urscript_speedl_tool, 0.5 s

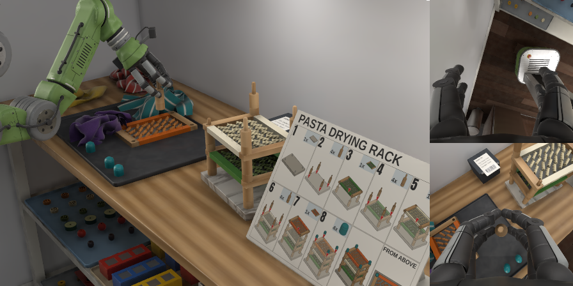R -165 580 1673, 61 79 -3, -4 0 -100, 0, tips 18 -6 146, 18 7 146, -18 17 147, -18 -18 147. L -946 735 1898, 0 100 0, 81 0 -58, 126, tips 18 74 147, 18 -74 147, -18 -74 147, -18 74 147. Base. Camera 803, -2 41 91, 100 5 0

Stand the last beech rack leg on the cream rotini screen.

speedl(in_tool([0.175, 0.143, 0.056, 0.00, -0.01, 0.01]), a=5) # right
rq_move(255) # right
set_thumb([0.000, 0.000, 0.000]) # right
set_index([0.000, 0.000, 0.000]) # right
set_middle([0.000, 0.000, 0.000]) # right
set_ring([0.000, 0.000, 0.000]) # right
speedl(in_tool([0.000, 0.001, 0.000, 0.00, 0.00, 0.00]), a=5) # left
rq_move(0) # left
set_thumb([0.000, 0.000, 0.000]) # left
set_index([0.000, 0.000, 0.000]) # left
set_middle([0.000, 0.000, 0.000]) # left
set_ring([0.000, 0.000, 0.000]) # left
set_base([0.000, 0.000, 0.000])
